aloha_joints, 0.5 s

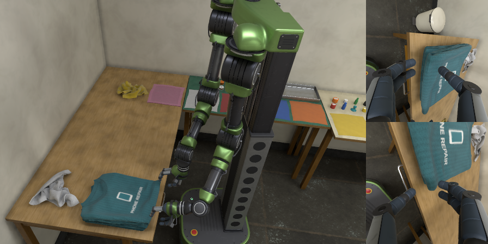R joints -65 12 60 3 -65 79, 349 168 859, 63 -8 -78, 74 -27 62, 45, tips 0 -32 146, 12 30 147, -12 30 147. L joints 60 -12 69 91 -68 59, 387 384 860, 62 -11 -78, 76 -15 63, 45, tips 0 32 146, 12 -30 147, -12 -30 147. Torso joints 838. Base. Camera 352 1137 2113, -6 -76 -65, -100 4 5
[1.049, -0.211, 1.213, 1.590, -1.183, 1.021, 0.36, 0.000, 0.032, 0.146, 0.012, -0.030, 0.147, -0.012, -0.030, 0.147, -1.134, 0.204, 1.045, 0.047, -1.141, 1.379, 0.36, 0.000, -0.032, 0.146, 0.012, 0.030, 0.147, -0.012, 0.030, 0.147, 0.838, 0.000, 0.000, 0.000]

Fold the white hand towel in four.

[1.131, -0.292, 1.417, 1.504, -1.258, 1.150, 0.37, 0.000, 0.033, 0.146, 0.012, -0.031, 0.147, -0.012, -0.031, 0.147, -1.179, 0.143, 1.247, 0.039, -1.280, 1.432, 0.37, 0.000, -0.033, 0.146, 0.012, 0.031, 0.147, -0.012, 0.032, 0.147, 0.838, 0.000, 0.000, 0.000]
